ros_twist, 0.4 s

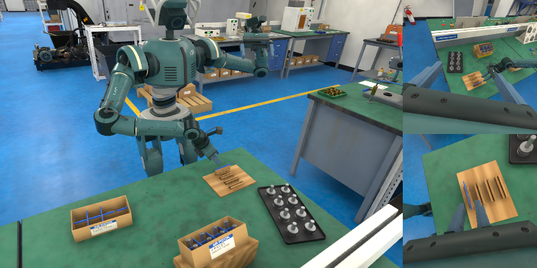R 467 -60 96, 13 55 -82, 97 -23 1, 22. L 398 200 487, 69 -55 -48, -64 -76 -4, 110. Base. Camera 1081 -675 726, -66 56 -51, 63 78 4

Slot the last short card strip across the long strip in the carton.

right_twist: {linear: {x: 0.005, y: 0.082, z: -0.043}, angular: {x: -0.01, y: 0.01, z: 0.23}}
right_gripper: {position: 0.022}
left_twist: {linear: {x: 0.000, y: 0.000, z: 0.000}, angular: {x: 0.00, y: 0.00, z: 0.00}}
left_gripper: {position: 0.110}
cmd_vel: {linear: {x: 0.000, y: 0.000}, angular: {z: 0.000}}
